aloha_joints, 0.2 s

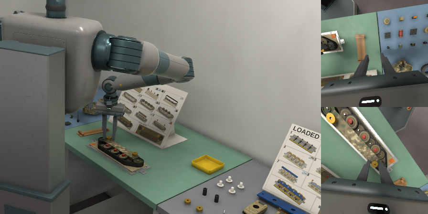R joints 74 18 -110 106 -113 71 -95, 479 -27 855, 0 0 -100, -18 98 0, 33. L joints 89 29 -115 88 -91 64 -149, 646 174 927, 0 0 -100, 48 88 0, 44. Torso joints 845. Base. Camera -1113 -695 1658, 91 24 -35, 29 -95 8
[1.546, 0.501, -2.013, 1.539, -1.586, 1.110, -2.596, 0.34, 1.295, 0.318, -1.923, 1.856, -1.975, 1.240, -1.666, 0.26, 0.845, 0.000, 0.000, 0.000]

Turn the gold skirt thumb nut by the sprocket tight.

[1.546, 0.500, -2.013, 1.539, -1.586, 1.110, -2.596, 0.34, 1.305, 0.317, -1.935, 1.857, -1.965, 1.225, -1.750, 0.00, 0.845, 0.000, 0.000, 0.000]
